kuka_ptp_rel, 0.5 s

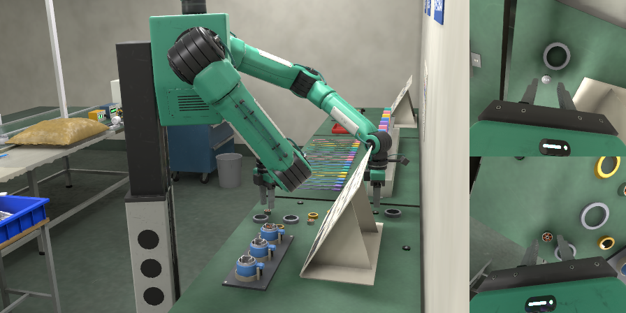R joints 36 -7 -98 88 37 -89 70, 252 189 42, -1 1 -100, 50 -87 -1, 39. L joints 66 24 -103 69 -104 61 -140, 627 155 45, 0 -1 -100, -20 -98 1, 41. Torso joints 835. Base. Camera 195 -1530 684, -3 96 -26, 100 2 -5

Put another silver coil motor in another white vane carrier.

R: PTP_REL {A1 -0.78, A2 -0.23, A3 -0.61, A4 -2.30, A5 -0.58, A6 1.84, A7 -1.20}
